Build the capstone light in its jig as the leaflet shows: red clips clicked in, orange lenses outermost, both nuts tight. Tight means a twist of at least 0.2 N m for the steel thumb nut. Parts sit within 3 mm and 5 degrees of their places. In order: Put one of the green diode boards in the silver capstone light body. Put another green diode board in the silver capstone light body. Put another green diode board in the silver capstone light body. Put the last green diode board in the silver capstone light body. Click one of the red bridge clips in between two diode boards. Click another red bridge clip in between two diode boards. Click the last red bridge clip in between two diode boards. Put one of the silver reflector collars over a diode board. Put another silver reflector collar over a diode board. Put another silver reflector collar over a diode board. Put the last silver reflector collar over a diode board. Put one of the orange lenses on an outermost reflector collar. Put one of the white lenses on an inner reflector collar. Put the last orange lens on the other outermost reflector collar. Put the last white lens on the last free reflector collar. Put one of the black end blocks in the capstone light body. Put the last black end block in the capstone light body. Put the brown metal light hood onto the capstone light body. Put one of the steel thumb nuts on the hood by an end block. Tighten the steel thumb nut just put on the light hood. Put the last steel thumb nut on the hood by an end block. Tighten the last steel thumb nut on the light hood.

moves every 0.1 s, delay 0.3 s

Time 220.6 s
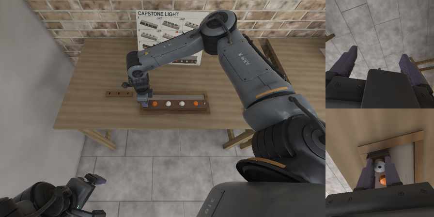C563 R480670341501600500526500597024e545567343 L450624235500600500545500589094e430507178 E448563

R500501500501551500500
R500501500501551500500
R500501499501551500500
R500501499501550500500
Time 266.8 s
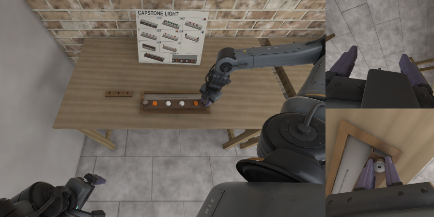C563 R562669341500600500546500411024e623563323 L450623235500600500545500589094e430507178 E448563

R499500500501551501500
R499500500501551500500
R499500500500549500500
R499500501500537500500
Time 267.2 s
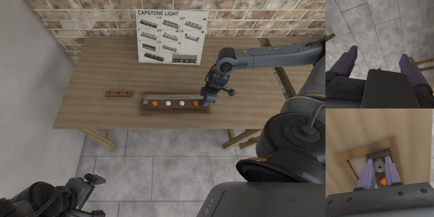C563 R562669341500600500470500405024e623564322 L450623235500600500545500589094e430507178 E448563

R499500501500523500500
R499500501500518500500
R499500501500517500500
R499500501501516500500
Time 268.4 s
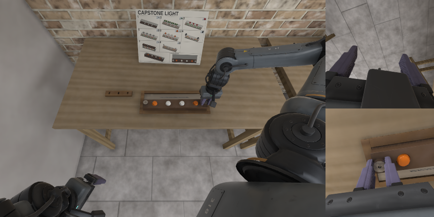C563 R562669341500600500400500498024e623564322 L450623235500600500545500589094e430506178 E448563

R500500501500499500500
R500500501500497500500
R499500501501495500500
R499500501501490500500
R500500499500482500500
R501500499499468500500
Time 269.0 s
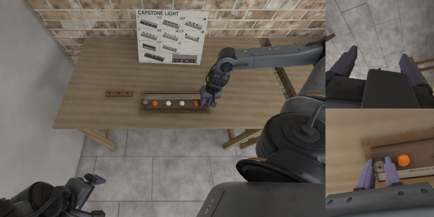C563 R562669341500600501400500495034e623564322 L450623235500600500545500589094e430506178 E448563

R501500500499455500500
R500500501500450500500
R500500500501450500500e501502500
R500500500500449500500
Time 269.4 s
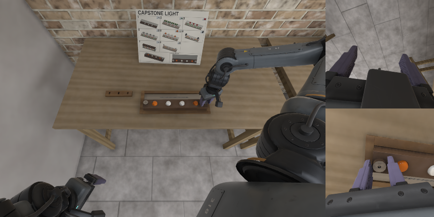C563 R562669341500600500414500450034e623564322 L450623235500600500545500589094e430507178 E448563

R500500500500449499500
R500500500500449499500
R499500500500449500500
R501500499500450500500
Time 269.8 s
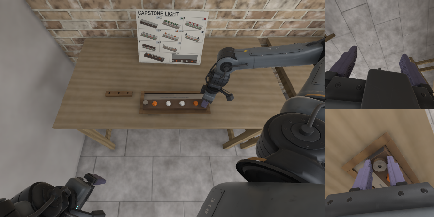C563 R562669341500600500474500403034e623564323 L450623235500600500545500589094e430507178 E448563

R500500500500450500500
R500500500500449500500e501502500
R500500500500449500500
R500500500500449500500
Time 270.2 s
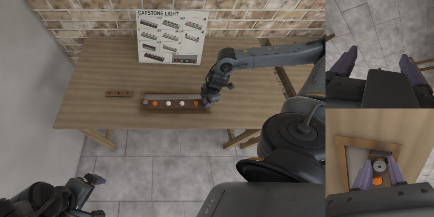C563 R562669341500600500550500413034e623563323 L450623235500600500545500589094e430507178 E448563

R500500500500449500500
R500500500500449500500
R501500500500449500500
R500500500500449500500
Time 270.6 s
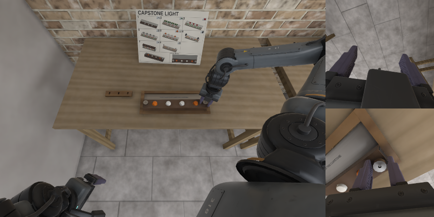C563 R562669341500600500597500474034e623563323 L450623235500600500545500589094e430507178 E448563

R500500500500449500500e501503500
R500500500500449500500
R500500500500449500500
R500500500500449500500
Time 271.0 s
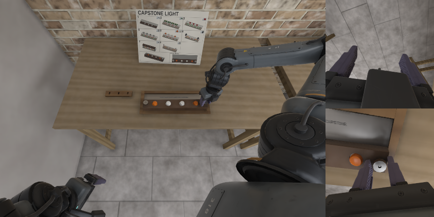C563 R562669341500600500587500550034e623563323 L450623235500600500545500589094e430507178 E448563

R499500500500449500500
R500500500500449500500
R500500500500449500500
R501500500500449500500
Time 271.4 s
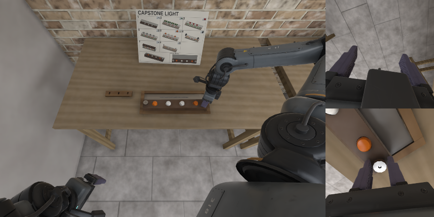C563 R562669341500600500525500597034e623563323 L450623235500600500545500589094e430507178 E448563

R500500500500450500500e502501499
R500500500500450500500
R500500500500452500500
R500500500500471500500
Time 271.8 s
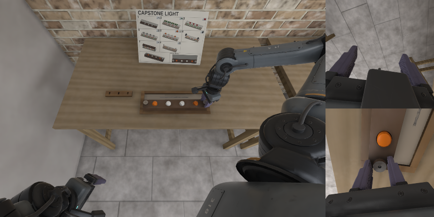C563 R562669341500600500450500587034e623562323 L450623235500600500545500589094e430507178 E448563

R500500500500491500500
hold
R500500500500500500500
hold
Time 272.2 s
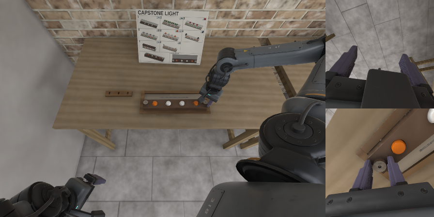C563 R562669341500600500417500555034e623562323 L450623235500600500545500589094e431506177 E448563

R500500500500500500466
R500500500500502500500
R500500500500505500500
R500500500500510500500
R500500500500517500500
R500500500500531500500
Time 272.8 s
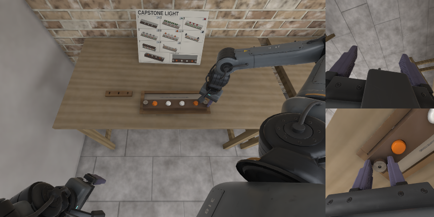C563 R562669341500600500419500558026e623562323 L450623235500600500545500589094e431506177 E448563

R500500500500545500500
R500500500500550500500
R500500500500551500500e501505500
R500500500500551500500
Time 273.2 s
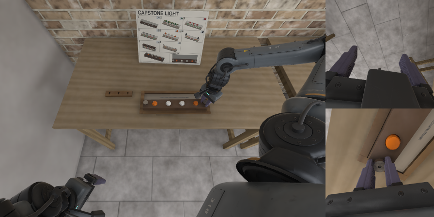C563 R562669341500600500453500588024e623562323 L450623235500600500545500589094e431506177 E448563

R500500500500551500500
R500500500500551500500
R500500500500551500500
R500500500500551500500
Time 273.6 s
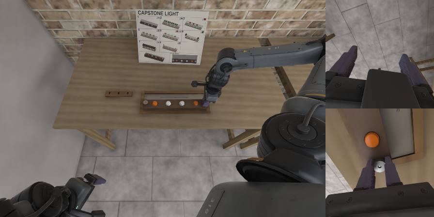C563 R562669341500600500530500595024e623563323 L450623235500600500545500589094e430507178 E448563

R500500500500551500500
R500500500500551500500
R500500500500551500500
R500500500500551500500e502503499
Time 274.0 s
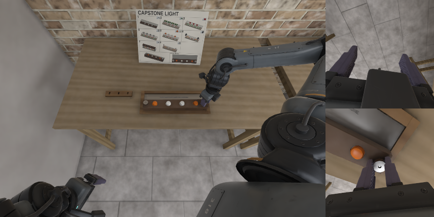C563 R562669341500600500589500546024e623563323 L450623235500600500545500589094e430507178 E448563

R500500500500551500500
R499500500501551500500
R499500500501551500500
R499500500500551500500
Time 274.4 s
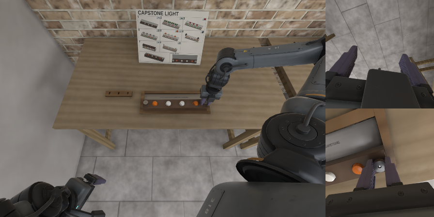C563 R562669341500600500595500470024e623563323 L450623235500600500545500589094e430506178 E448563

R499500500500551501500
R499500500500551501500
R499500500500551500500e502504500
R499500500500551500500
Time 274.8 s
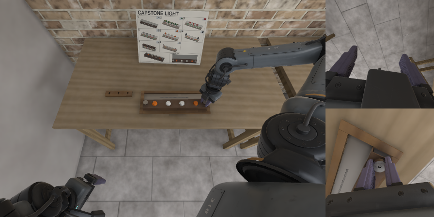C563 R562669341500600500546500411024e623563323 L450623235500600500545500589094e430506177 E448563

R499500500501551500500
R500500500501551500500
R499500500500551500500
R499500500500551500500
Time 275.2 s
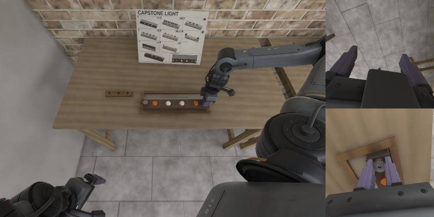C563 R562669341500600500470500405024e623564323 L450623235500600500545500589094e430507178 E448563

R499500500501551500500
R499500500501551500500
R499500500500547500500
R500500500500529500500e503503499
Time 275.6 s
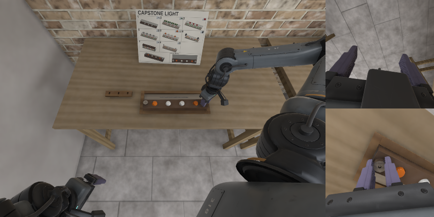C563 R562669341500600500411500454024e623564323 L450623235500600500545500589094e430507178 E448563

hold
hold
hold
R499500500500500500510
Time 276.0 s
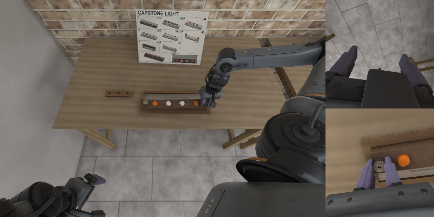C563 R562669341500600500400500498024e623565322 L450623235500600500545500589094e430506178 E448563

hold
R499500500500498501500
R500500500500495500500
R500500500500490500500
R500500500500482500500
R500500500500468500500
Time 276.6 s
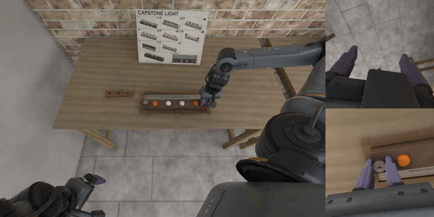C563 R562669341500600500400500495034e623565322 L450623235500600500545500589094e430506178 E448563

R500500500500456500500
R500500500500450500500
R500500500500449500500
R500499501500449500500
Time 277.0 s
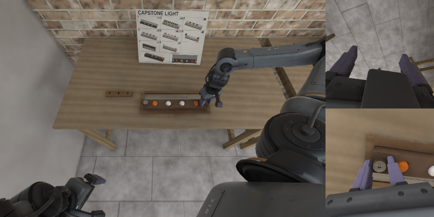C563 R562669341500600500413500450034e623564322 L450623235500600500545500589094e430506178 E448563

R500500500500449500500
R500500500500449500500e501502500
R500500500500449500500
R500500500500449500500
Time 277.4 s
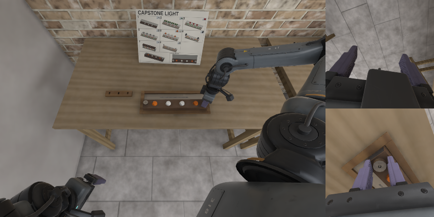C563 R562669341500600500474500403034e623563323 L450623235500600500545500589094e430506178 E448563

R501500500500449499500
R500500500500449500500
R499500500500450500500
R500500500501450500500
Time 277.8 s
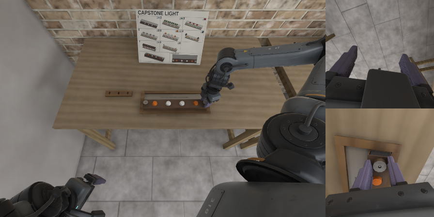C563 R562669341500600500550500414034e623563323 L450623235500600500545500589094e430506178 E448563

R500500500500449500500e501501500
R501500500500449500500
R500500500500449500500
R500500500500449500500
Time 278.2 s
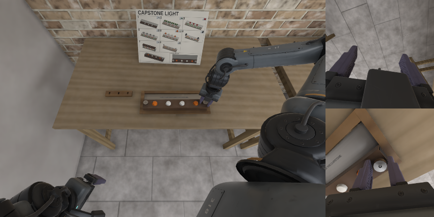C563 R562669341500600500597500474034e623563323 L450623235500600500545500589094e430506178 E448563

R499500500500449500500
R500500500500449500500
R500500500500449500500e501503500
R500500500500449500500
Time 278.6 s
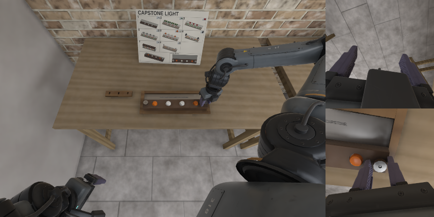C563 R562669341500600500586500550034e623563323 L450623235500600500545500589094e430507178 E448563

R500500500500450500500
R501500500500449500500
R500500500500449500500
R500500500500449500500
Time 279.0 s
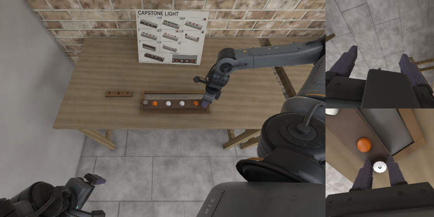C563 R562669341500600500526500597034e623563323 L450623235500600500545500589094e430507178 E448563

R500500500500449500500
R500500500500449500500
R500500500500453500500e500502500
R499500500500471500500
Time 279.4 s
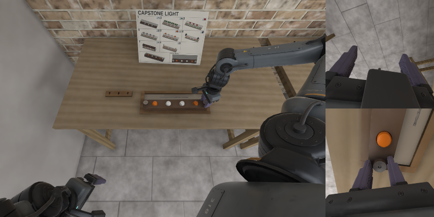C563 R562669341500600500449500586034e623562323 L450623235500600500545500589094e430507178 E448563

hold
R500500500
R500500500500500500500
hold
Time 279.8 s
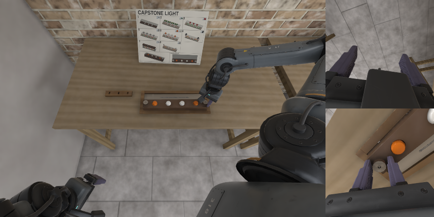C563 R562669341500600500417500555034e623562323 L450623235500600500545500589094e431506177 E448563

R501500500500500500466
R501500500500502500500
R500500500500505500500
R500500500500510500500
R500500500500517500500
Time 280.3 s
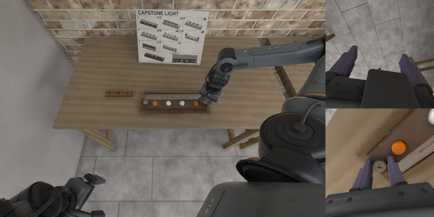C563 R562669341500600500417500556034e623562323 L450623235500600500545500589094e430506177 E448563

R500500500500531500500
R500500500500544500500
R500500500500549500500
R500500500500550500500
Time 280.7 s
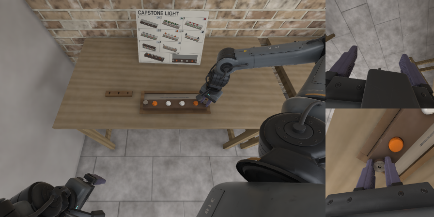C563 R562669341500600500437500578024e623562323 L450623235500600500545500589094e431506177 E448563

R500500500500549500500
R500500500500549500500e501505500
R500500500500550500500
R500500500500550500500
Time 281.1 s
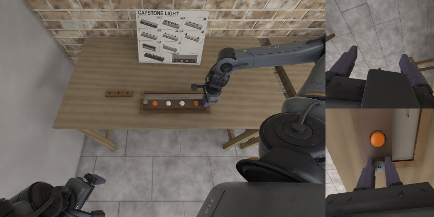C563 R562669341500600500508500600024e622562323 L450623235500600500545500589094e431506177 E448563

R500500500500550500500
R500500500500550500500
R500500500500550500500
R500500500500550500500
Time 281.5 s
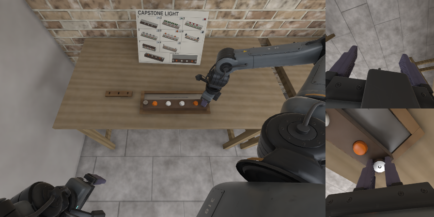C563 R562669341500600500575500566024e623563323 L450623235500600500545500589094e430507178 E448563

R500500500500549500500
R500500500501549500500
R500500500501550500500e502502499
R499500500500550500500
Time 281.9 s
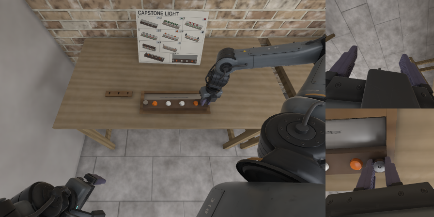C563 R562669341500600500600500495024e623563323 L450623235500600500545500589094e430507178 E448563

R499500500500550500500
R499500500500550500500
R499500500500549500500
R499500500500550500500
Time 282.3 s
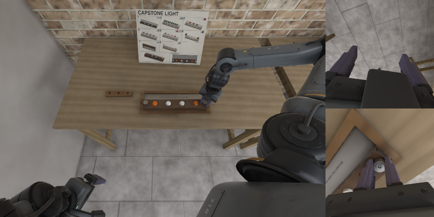C563 R562669341500600500568500427024e623563323 L450623235500600500545500589094e430506178 E448563

R499500500500550500500e503503499
R499500500501550500500
R499500500501551500500
R500500500500498500500
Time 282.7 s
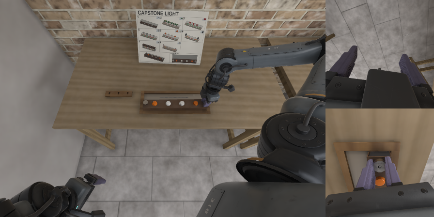C563 R562669341500600500500500400024e623564323 L450623235500600500545500589094e430506178 E448563

R500500500
hold
hold
hold
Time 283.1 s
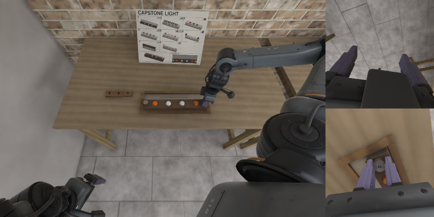C563 R562669341500600500482500402024e623564323 L450623235500600500545500589094e430506178 E448563

R500500500500520500500
R500500500500538500500
R500500500500530500500
hold
hold
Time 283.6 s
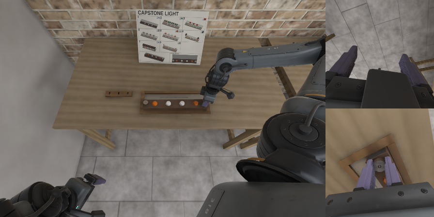C563 R562669341500600500456500410025e623564323 L450623235500600500545500589094e430506177 E448563

hold
R500500500500515500500
R500500500500528500500
R500500500501532500500
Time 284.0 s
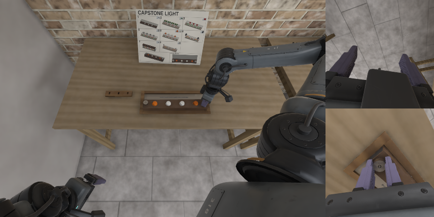C563 R562669341500600500448500414025e623564323 L450623235500600500545500589094e430506178 E448563

R500500500501529500500e503503499
R500500499500517500500
R500500500500506500500
hold
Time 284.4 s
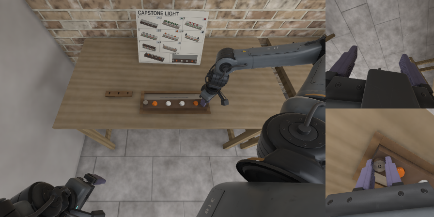C563 R562669341500600501417501444025e623564323 L450623235500600500545500589094e430506178 E448563

hold
R500500499500499500510
hold
hold
hold
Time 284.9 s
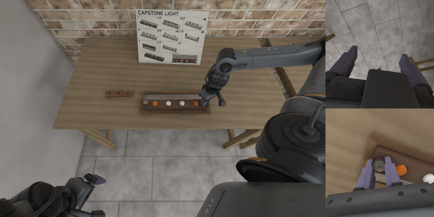C563 R562669341500600500414500449024e623565323 L450623235500600500545500589094e430506178 E448563

hold
R500500501
hold
hold
hold
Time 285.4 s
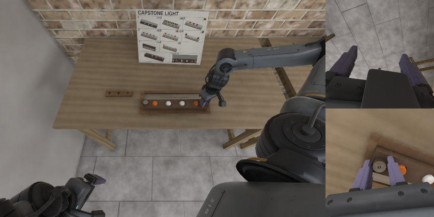C563 R562669341500600500414501448034e623565323 L450623235500600500545500589094e430506178 E448563

R500488500
R500474500
R500464500
R500459500
R500463500
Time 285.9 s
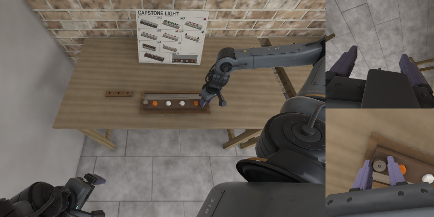C563 R562665341500600500414500448034e625563321 L450623235500600500545500589094e430506178 E448563

R501473500e502491496
R500485500
hold
hold
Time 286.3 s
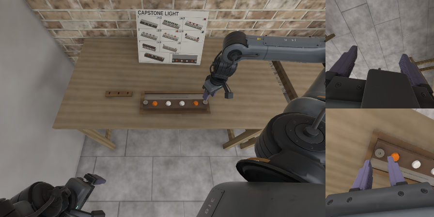C563 R562649341500600501414500448034e628560318 L450623235500600500545500589094e430507177 E448563

hold
hold
hold
hold
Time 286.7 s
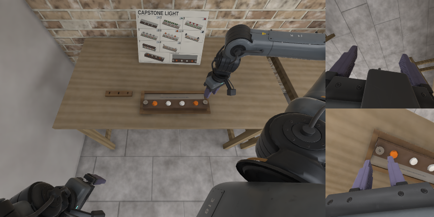C563 R562647341500600500414501448034e628560318 L450623235500600500545500589094e431506177 E448563

hold
hold
hold
hold
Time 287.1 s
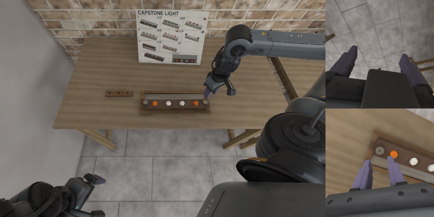C563 R562647341500600500414501448034e628560318 L450623235500600500545500589094e431506177 E448563

hold
hold
hold
hold
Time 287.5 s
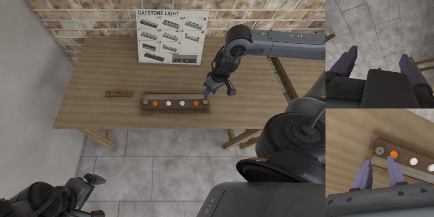C563 R562647341500600500414501448034e628560318 L450623235500600500545500589094e431506177 E448563

done
